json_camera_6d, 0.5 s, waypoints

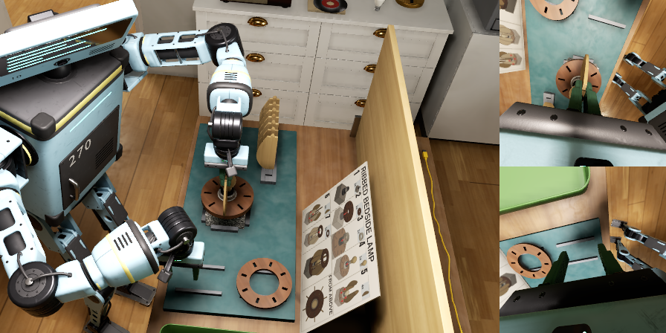R -170 272 1256, -4 66 75, -100 -8 1, 56. L -65 39 1357, -5 66 75, -100 -8 1, 5. Base. Camera 1282, 5 -67 -74
{"right": {"position": [-0.170, 0.272, 1.256], "rotation": [-0.068, 0.747, -0.661, -0.997, -0.077, 0.015], "gripper": 0.056}, "left": {"position": [-0.065, 0.039, 1.357], "rotation": [-0.068, 0.742, -0.667, -0.996, -0.084, 0.008], "gripper": 0.005}, "base": [0.000, 0.000, 0.000]}

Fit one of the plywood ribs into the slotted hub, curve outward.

{"right": {"position": [-0.170, 0.272, 1.256], "rotation": [-0.068, 0.747, -0.661, -0.997, -0.077, 0.015], "gripper": 0.056}, "left": {"position": [-0.065, 0.039, 1.358], "rotation": [-0.068, 0.741, -0.668, -0.996, -0.084, 0.008], "gripper": 0.020}, "base": [0.000, 0.000, 0.000]}
